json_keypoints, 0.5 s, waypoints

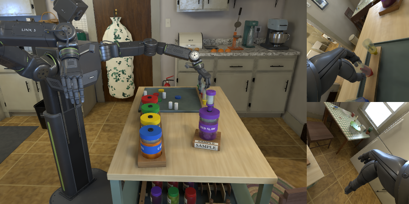R 478 -307 1185, 0 0 -100, 79 -62 0, 81, tips 13 -10 103, 18 89 104, 3 90 105, -11 90 102, -24 88 86. L 582 556 964, 0 0 -100, -96 27 0, 27, tips 13 -18 104, 21 -58 105, 5 -58 105, -8 -34 51, -18 -33 46. Base. Camera 1059 -750 1447, -51 77 -39, 84 54 -2
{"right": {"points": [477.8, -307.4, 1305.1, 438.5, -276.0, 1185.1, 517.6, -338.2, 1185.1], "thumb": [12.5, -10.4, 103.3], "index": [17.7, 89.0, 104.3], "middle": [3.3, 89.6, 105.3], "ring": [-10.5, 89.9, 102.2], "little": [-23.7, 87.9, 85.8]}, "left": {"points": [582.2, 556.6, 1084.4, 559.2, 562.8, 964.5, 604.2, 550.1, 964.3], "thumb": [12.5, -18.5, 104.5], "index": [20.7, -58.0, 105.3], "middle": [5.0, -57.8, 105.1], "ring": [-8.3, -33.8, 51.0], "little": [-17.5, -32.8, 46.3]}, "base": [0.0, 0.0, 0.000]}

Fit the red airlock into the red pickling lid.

{"right": {"points": [477.4, -307.7, 1305.1, 438.2, -276.3, 1185.1, 517.3, -338.4, 1185.2]}, "left": {"points": [550.5, 477.8, 1150.3, 535.8, 484.9, 1030.4, 564.9, 471.3, 1030.3], "thumb": [14.0, -36.5, 100.0], "index": [18.7, -48.0, 102.8], "middle": [5.0, -50.3, 102.6], "ring": [-8.3, -34.2, 48.3], "little": [-17.8, -34.2, 43.7]}}
